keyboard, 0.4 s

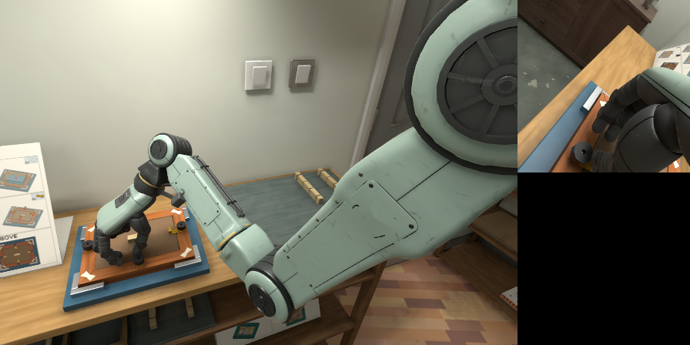R -273 516 465, 0 100 0, -89 0 -45, 20, tips 16 40 147, 31 79 149, 8 80 150, -13 50 72. Base. Camera 588, 3 52 85, 100 -5 0

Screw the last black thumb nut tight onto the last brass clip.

> d13 f1 s7 z11 thumb 0 -6 1
